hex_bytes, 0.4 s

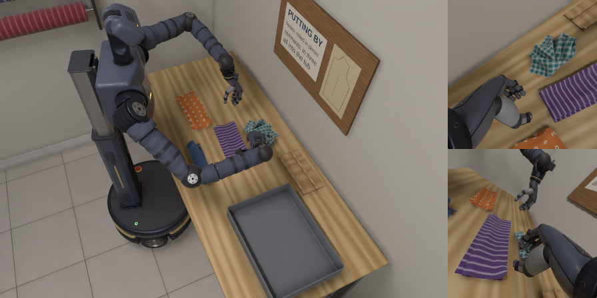R 138 1315 1037, -8 94 32, -9 -32 94, 35, tips 15 22 124, 21 72 125, 4 72 125, -13 73 121, -27 74 109. L 47 1301 1306, -35 87 -35, -85 -46 -27, 40, tips 15 -19 124, 21 -74 125, 4 -74 125, -13 -75 122, -28 -77 109. Base. Camera 1414, 1 79 61, 100 -1 0

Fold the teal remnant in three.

7B39D083A8E678A952A238008008008008008008008008008008008008008008006868905FD8DCAA38B495F800800800800800800800800800800800800800800800800800800
